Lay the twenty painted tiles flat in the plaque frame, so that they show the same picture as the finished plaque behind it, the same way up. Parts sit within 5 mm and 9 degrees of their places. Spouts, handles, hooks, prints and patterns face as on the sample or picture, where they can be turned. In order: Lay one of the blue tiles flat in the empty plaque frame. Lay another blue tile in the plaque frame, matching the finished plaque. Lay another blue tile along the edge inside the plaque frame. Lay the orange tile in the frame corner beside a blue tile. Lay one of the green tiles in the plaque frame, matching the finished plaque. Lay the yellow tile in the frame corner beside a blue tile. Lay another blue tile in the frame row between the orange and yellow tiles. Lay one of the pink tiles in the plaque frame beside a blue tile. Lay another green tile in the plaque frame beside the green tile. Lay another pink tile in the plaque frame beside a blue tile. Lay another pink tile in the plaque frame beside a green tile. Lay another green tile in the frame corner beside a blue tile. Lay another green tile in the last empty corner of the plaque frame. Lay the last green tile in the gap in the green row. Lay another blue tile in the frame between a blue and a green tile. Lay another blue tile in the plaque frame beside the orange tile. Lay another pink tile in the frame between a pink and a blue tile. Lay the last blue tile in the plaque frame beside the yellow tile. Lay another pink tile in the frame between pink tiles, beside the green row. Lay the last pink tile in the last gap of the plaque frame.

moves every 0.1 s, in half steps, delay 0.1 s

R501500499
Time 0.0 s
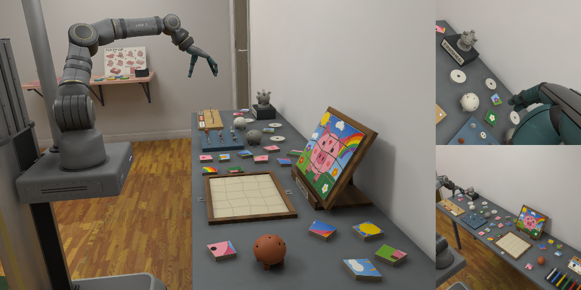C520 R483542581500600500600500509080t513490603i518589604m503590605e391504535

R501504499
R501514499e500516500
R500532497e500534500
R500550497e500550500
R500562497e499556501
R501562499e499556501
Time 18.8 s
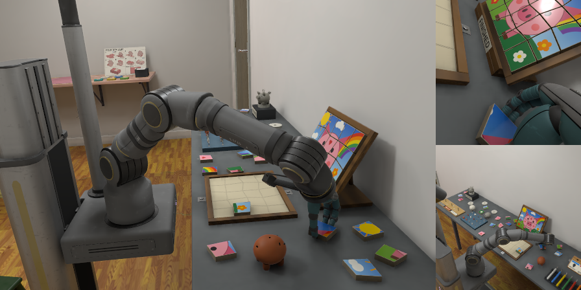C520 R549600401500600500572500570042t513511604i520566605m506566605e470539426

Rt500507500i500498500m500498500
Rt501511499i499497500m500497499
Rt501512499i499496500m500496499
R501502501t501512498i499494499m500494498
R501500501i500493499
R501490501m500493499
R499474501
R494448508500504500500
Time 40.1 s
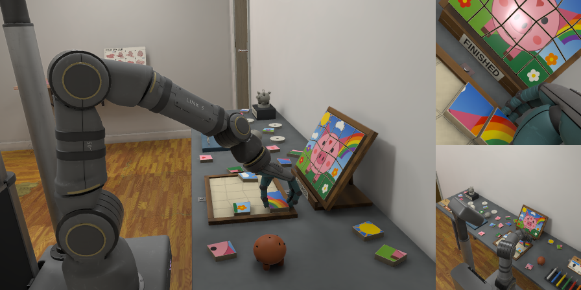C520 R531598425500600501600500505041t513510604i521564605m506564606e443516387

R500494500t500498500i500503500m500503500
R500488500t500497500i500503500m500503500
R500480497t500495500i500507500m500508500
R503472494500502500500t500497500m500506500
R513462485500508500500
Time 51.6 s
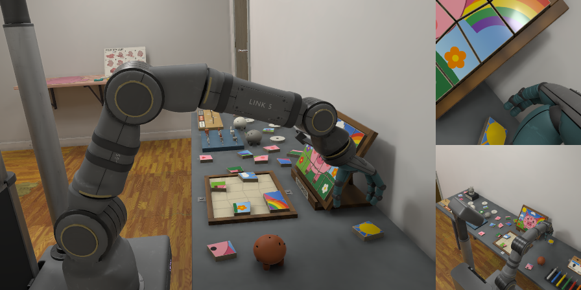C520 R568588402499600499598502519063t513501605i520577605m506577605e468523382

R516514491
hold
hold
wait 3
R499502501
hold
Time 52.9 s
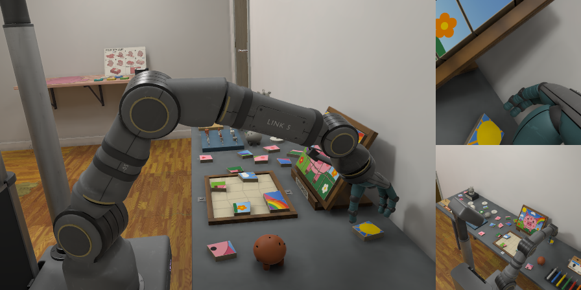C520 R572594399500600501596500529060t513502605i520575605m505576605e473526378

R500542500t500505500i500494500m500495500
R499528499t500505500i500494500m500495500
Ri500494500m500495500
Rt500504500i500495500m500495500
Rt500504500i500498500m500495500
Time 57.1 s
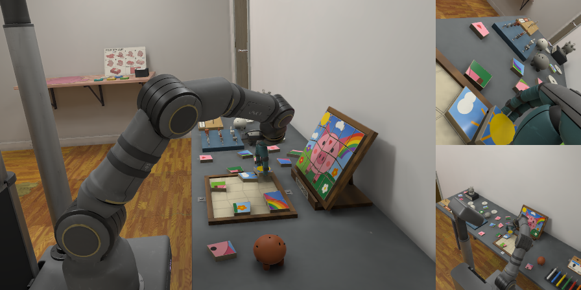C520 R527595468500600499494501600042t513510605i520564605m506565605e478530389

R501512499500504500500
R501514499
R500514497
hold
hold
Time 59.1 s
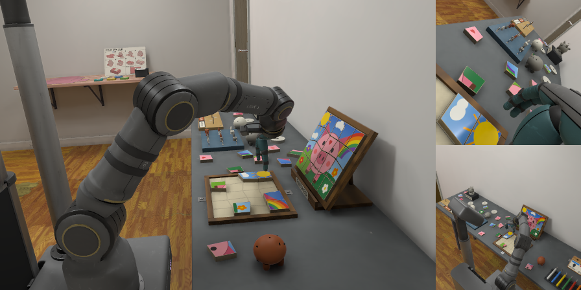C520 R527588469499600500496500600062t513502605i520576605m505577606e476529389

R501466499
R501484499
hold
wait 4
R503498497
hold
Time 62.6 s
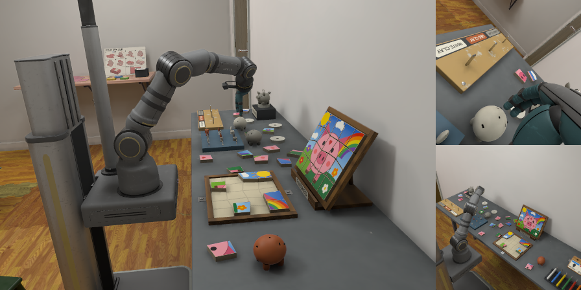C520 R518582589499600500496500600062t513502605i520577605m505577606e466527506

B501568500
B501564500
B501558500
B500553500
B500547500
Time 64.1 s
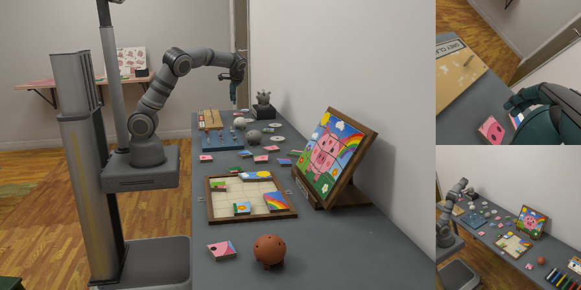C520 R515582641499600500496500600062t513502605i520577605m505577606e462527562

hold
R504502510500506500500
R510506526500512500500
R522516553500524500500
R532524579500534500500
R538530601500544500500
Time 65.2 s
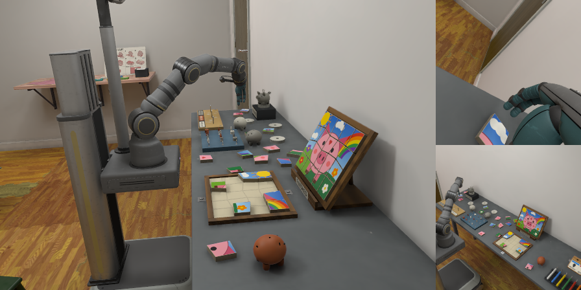C520 R525590667498600500535501594062t513502605i520577605m505577606e468539583

R513508529500514497500
R507502510
hold
hold
hold
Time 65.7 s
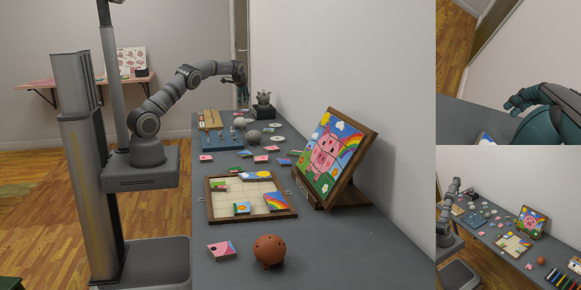C520 R528592675499600500546501589062t513502605i520577605m505577606e468545590

R505518473t500504500i500495500m500495500
R510536452501502501500
R510546452t500504500
R507540472t500504500i500495500m500495500
R502526493t500504500i500495500m500495500
Rt500504500i500495500m500495500
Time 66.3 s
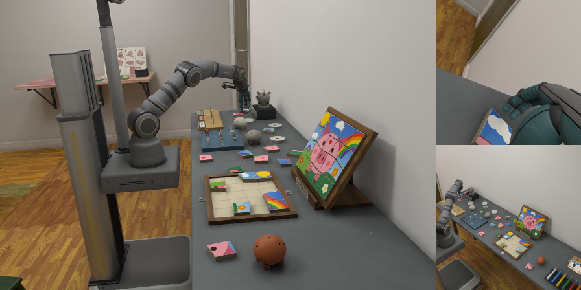C520 R529599669499600500547500588053t513506605i520571605m505572606e469542586

Rt500504500i500495500m500494500
Rt500504500i500495500m500494500
Rt500499500i500495500m500494500
Rt500503500i499499500m500499499
Rt500508500i499498500m500498499
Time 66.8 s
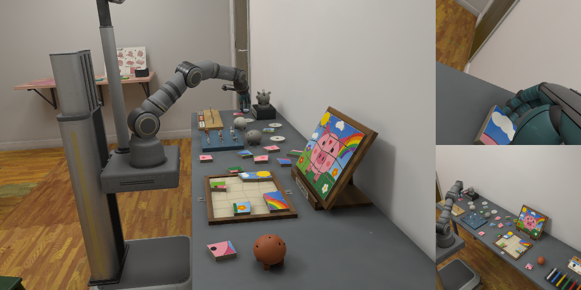C520 R529601669499600500547500588043t513509605i520565606m505564606e469542586

Rt500514498i499497499m500497498
hold
Rt500512498i500494499m500493498
R500488497
R500476497t501511499
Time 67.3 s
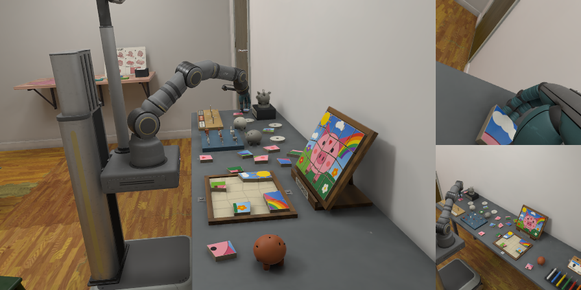C520 R529601669499600500547500588042t513511604i520565605m505565605e469542586

R494458497
R486448497
R468452497
R452466495
R449484495
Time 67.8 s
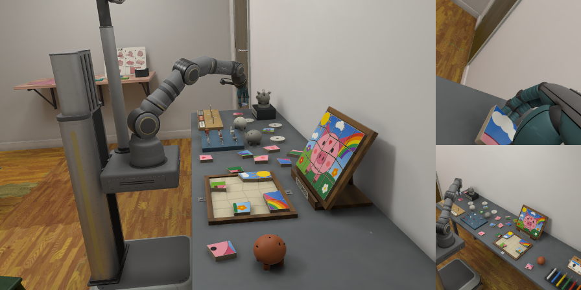C520 R526592669499600500547500588041t513510604i520565605m505564605e467539585

R458492493
R476498495
hold
hold
R500498497
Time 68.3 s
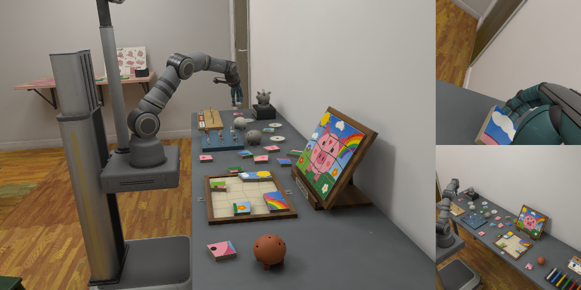C520 R519591668499600500547500588041t513510604i520565605m505564605e462533582

hold
B500499500
B500490500
B500475500
B499459500
B499450500
B499451500
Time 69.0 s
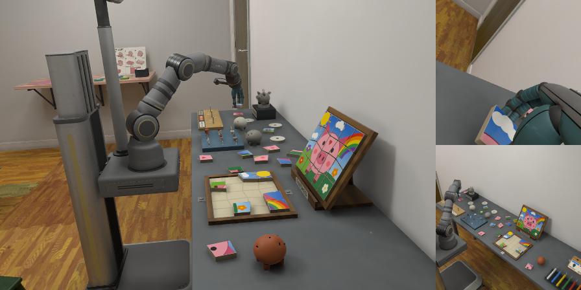C520 R520591657499600500547500588041t513510604i520565605m505564605e463533574

B500461500
B500478500
hold
hold
hold
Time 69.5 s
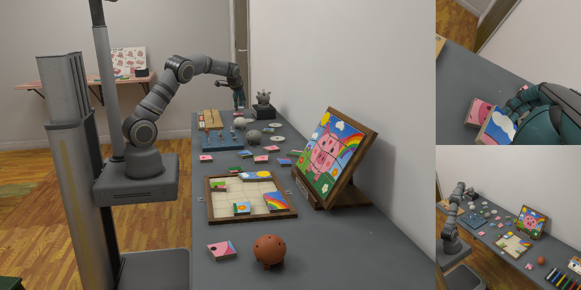C520 R521591643499600500547500588041t513510604i520565605m505564605e464533558

hold
hold
hold
R501486483500502500500
R503472465500504500500
R504452431500510500500
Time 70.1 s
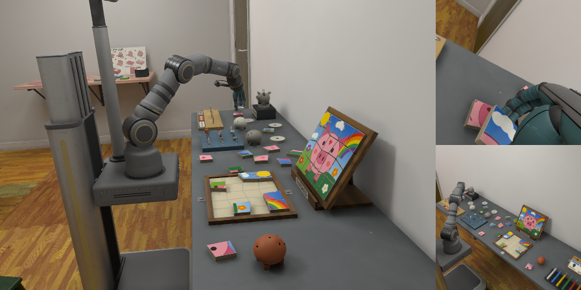C520 R521591643499600500547501588041t513510604i520565605m505564605e464533558

R504442401500514500500
R506452377500518500500
R507470366500518500500
R509488362499520501500
R507494360499520501500
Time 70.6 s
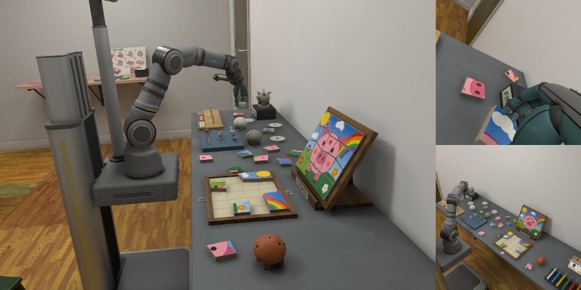C520 R522582624499600501556500583041t513510604i520565605m505564605e454523546

R507498360499520501500
R507500360500520500500
R507500360500520500500
R506498362500520500500
R506498362499518501500
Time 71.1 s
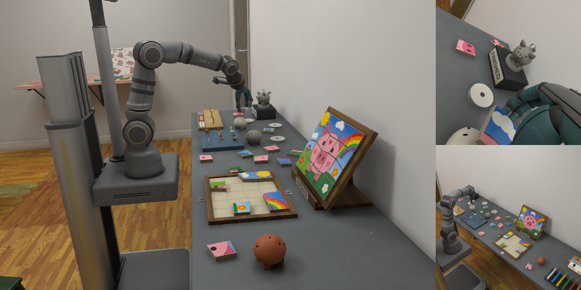C520 R523581594499600501567500574041t513510604i520565605m505564605e440517537

R507500360499518501500
R509500362499520501500
R509500362499520501500
R507498363499520501500
R507500360499520501500
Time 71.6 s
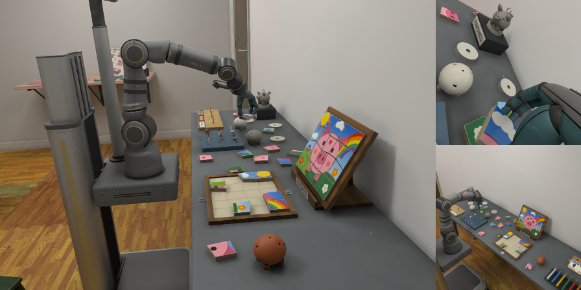C520 R524581565499600501577500563041t513510604i520565605m505564605e431516534

R507500360500520500500t501512499m499494499
R509500362500520500500
R507500363500520500500
R507500363499520501500
R507500363499520501500
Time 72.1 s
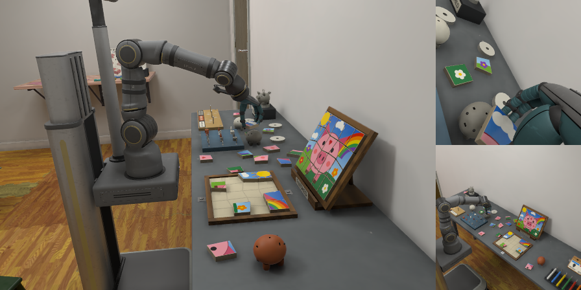C520 R525581535499600501586500551041t513510604i520565605m505564605e430516532

R509500362499520501500
R509498362500520500500
R509500362500520500500
R509500362500520500500
R507500363499520499500
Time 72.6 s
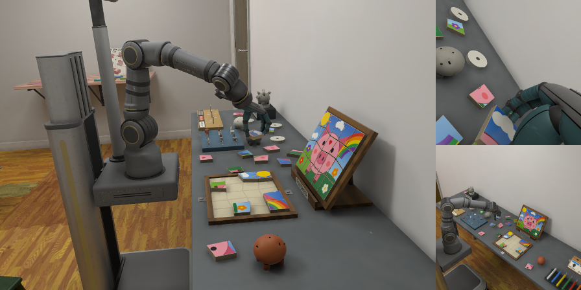C520 R527581506499600502592500538041t513510604i520565605m505564605e437517528

R507500363499520499500
R507500363499520499500
R507500363499520501500
R509500362499520501500
R507510363500520500500
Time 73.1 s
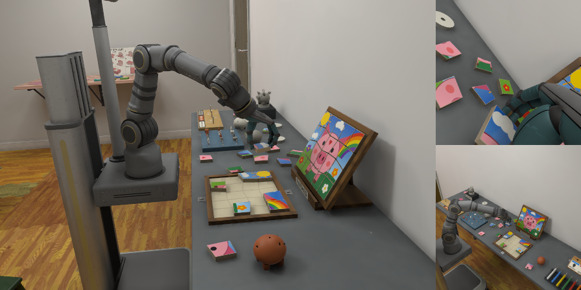C520 R528581476499600502597500525041t513510604i520565605m505564605e447521519

R507522366499518499500
R506546386499516499500
R505566411499512499500
R504568445500508500500
R503554473
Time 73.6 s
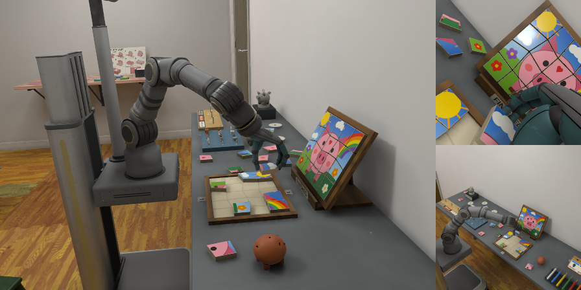C520 R529588450499600501599500512041t513510604i520565605m505564605e457530505

R500528492
R500512500
hold
hold
hold
hold
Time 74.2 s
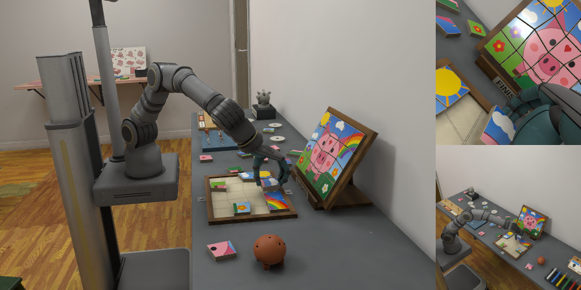C520 R529595446499600502599500510041t513510604i520565605m505564605e459533502

hold
R500498503
hold
Rt499512499m501495499
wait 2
R501502501
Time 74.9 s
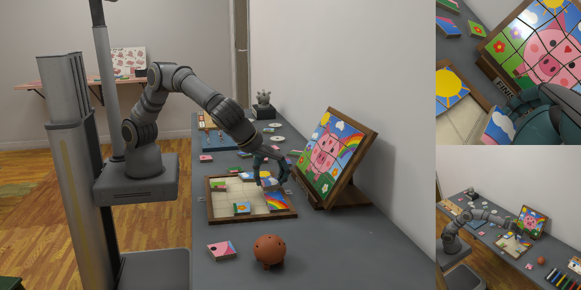C520 R529595447499600502599500510041t512510604i520565605m506565605e459533502

R500504503
R500508503
R500512503t502512499m499494499
R501516501
R501516501
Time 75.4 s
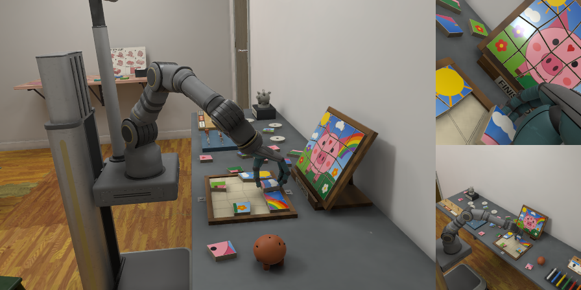C520 R529596447499600502599500510041t512510604i520565605m505565606e459533503

hold
R500504500
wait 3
R500502500t500509499i500496499m500496499
Rt500503500i500499500m500499500
Rt500499500i500501500m500501500
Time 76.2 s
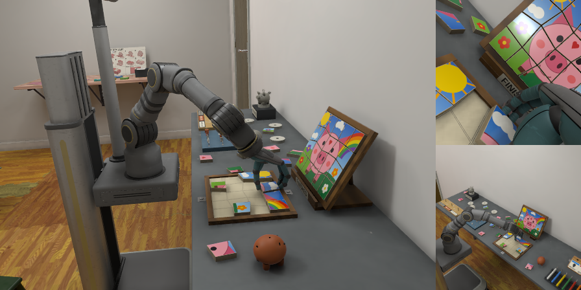C520 R529598447499600502599500511042t513510605i520565605m505565606e459533502

R500498500t500499500i500501500m500501500
R501494501t500498500i500502500m500502500
R501490501t500498500i500503500m500503500
R501480501t500495500i500506500m500507500
R501472504t500492500i500510500m500510500
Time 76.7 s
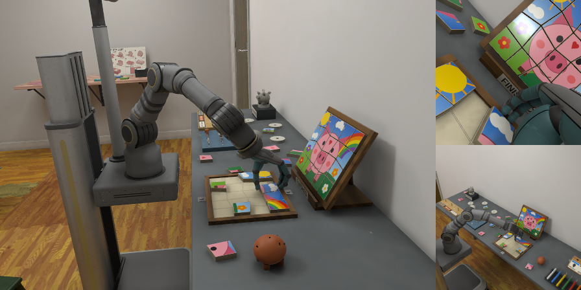C520 R529598447499600502599500511047t513508605i520567605m505567606e459533502

R499470523500498500500t500494500
R497476547500496500500t500497500m500505499
R495486583500492500500
R497492612500490500500
R502496632500488500500
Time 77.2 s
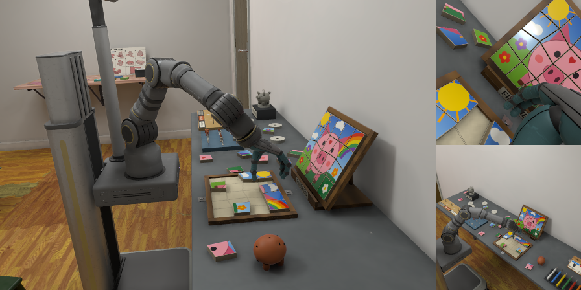C520 R528593454500600501599500512063t513501605i520577605m505577605e456529507

R506498639500488500500
R510500641500488500500
R515500641500488500500
R520500640501488501500
R525500637501488501500
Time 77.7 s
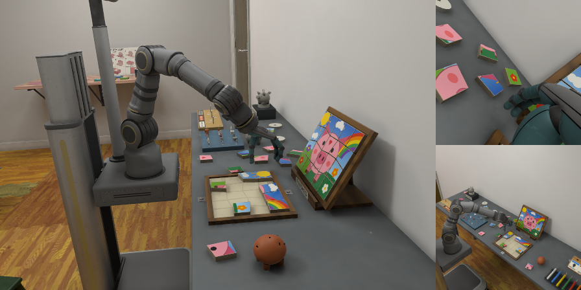C520 R530592482500600501598500521063t513501605i520577605m505577605e447520520

R531500637501488501500
R537500635500488500500
R540500632500488500500
R542498622500488500500
R534498596500490500500
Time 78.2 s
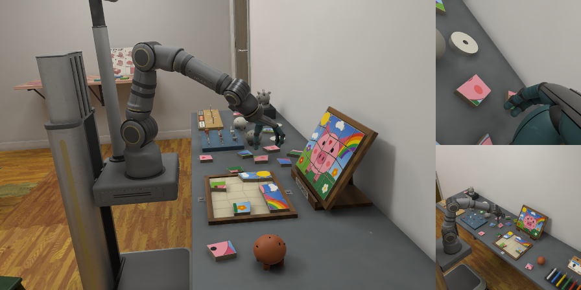C520 R537593512499600501596501529063t513501605i520577605m505577605e444519527

R527498568
R514500536
hold
R503500503
hold
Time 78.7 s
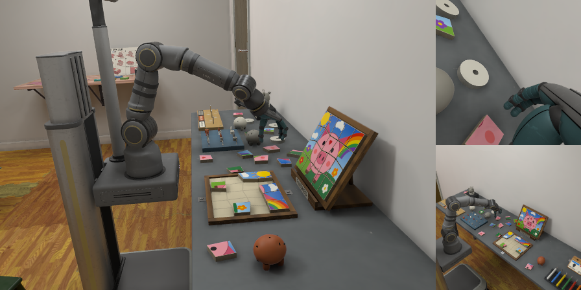C520 R542592526499600500594501533063t513501605i520577605m505577605e446519529

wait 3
R500500497
hold
hold
R501500499
hold
hold
R500518500t500504500i500495500m500495500
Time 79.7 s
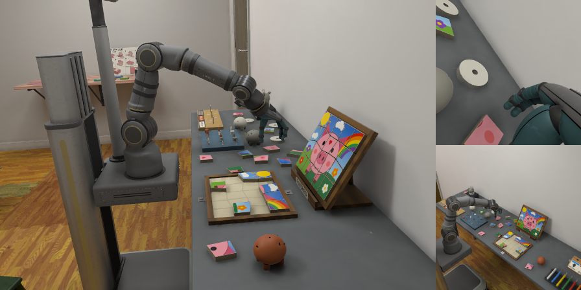C520 R542592526499600501594501533063t513501605i520577605m505577605e447519529

R500538500
R500550500t500504500i500495500m500495500
R501544499t500504500i500495500m500495500
R501528499t500504500i500495500m500495500
Rt500504500i500495500m500495500
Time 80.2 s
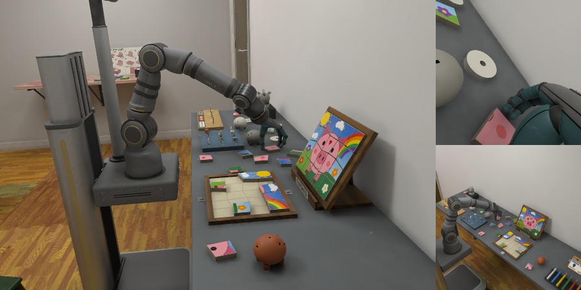C520 R542600526499600501594501533052t513506605i520570605m505571605e449520528

Rt500504500i500495500m500495500
R500500500t500504500i500495500m500495500
Rt500499500i500498500m500495500
Rt500500499i499500500m501500500
Rt500505500i499498500m500499500
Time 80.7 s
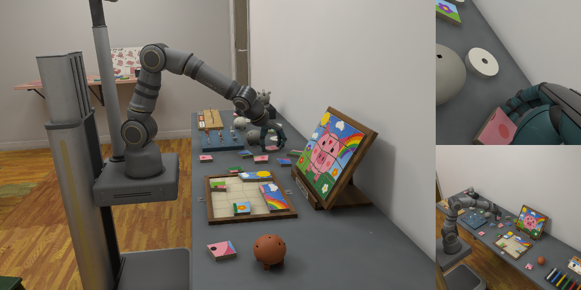C520 R542601526499600501594501533044t513508605i520566605m505564605e450520528

Rt500511499i499496499m500498499
Rt501513499i500494499m500496499
R500498500t501511499
R500488500t501512499i500493500m500494499
R500476497
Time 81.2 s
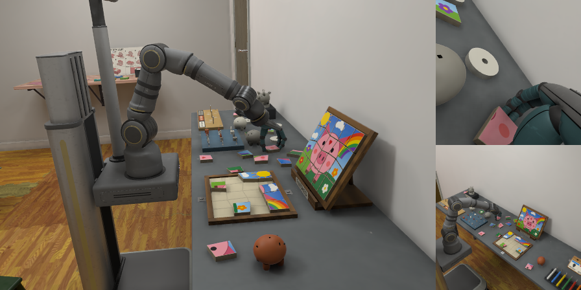C520 R542601526499600501594501533042t513510604i520565605m506565605e450520528

R499460490
R492452477i499493499
R484458450500502500500
R472476422
R465490397501504501500
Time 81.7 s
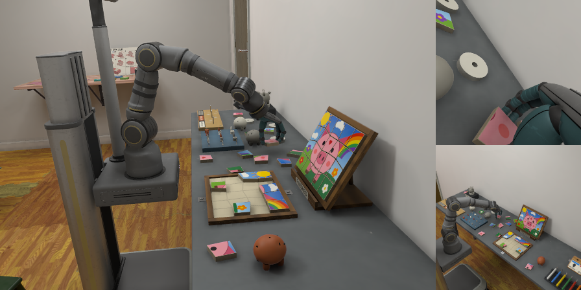C520 R540593521499600501594500533042t513510604i520565606m506564605e446519528

R458498384501506501500
R456500375500506500500
R454500374500506500500
R454500374500506500500
R456500375500506500500
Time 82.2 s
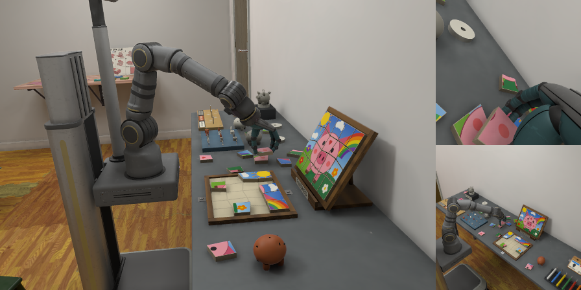C520 R531592496499600501596500529042t513510604i520565606m506564605e445519524

R456500375500506500500
R456500375
R456500375500506500500
R456500375499506501500
R456500375499506501500
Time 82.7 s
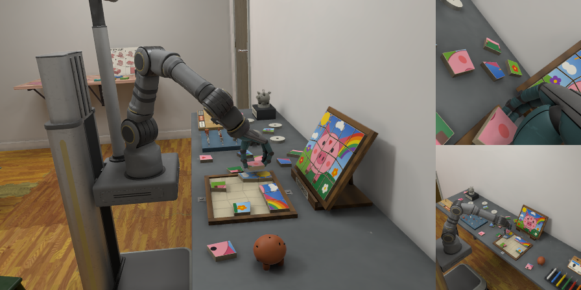C520 R521592469500600502597500526042t513510604i520565606m506564605e448521516

R456500375499506501500
R457500376500506500500
R457500382500506500500
R463500398
R472504422
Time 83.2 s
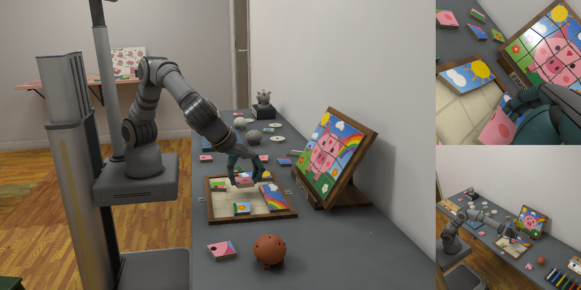C520 R511592443499600502598501521042t513510604i520565606m506564605e452528503

R484512453499502499500
R492518477
hold
hold
R501502501
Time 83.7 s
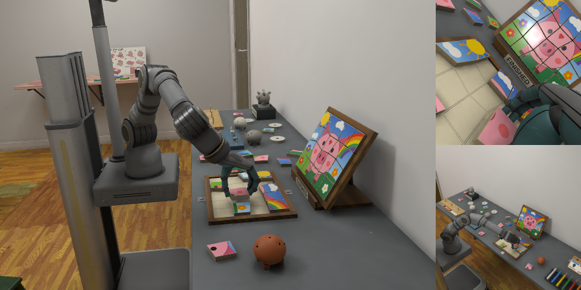C520 R508595435500600501598500520042t513510604i520565606m506564605e453534496

hold
hold
hold
Rt502512499
R501498501
hold
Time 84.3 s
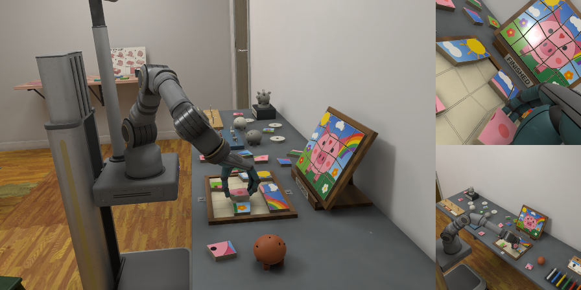C520 R508595435500600501598500520042t513510604i520565606m506564605e453533496

hold
R503502500
R503504500500502500500
R503510500
R501514501
R501518501
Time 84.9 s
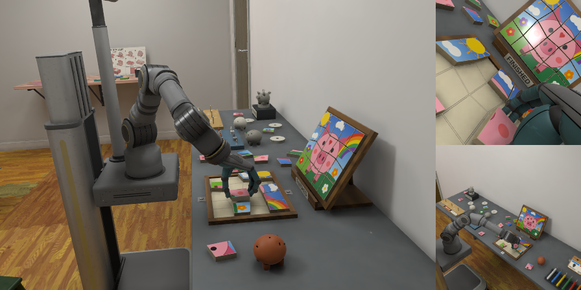C520 R509596435500600501598500520042t514510604i520565606m506564605e453533496

R501518501
hold
R500506500
hold
hold
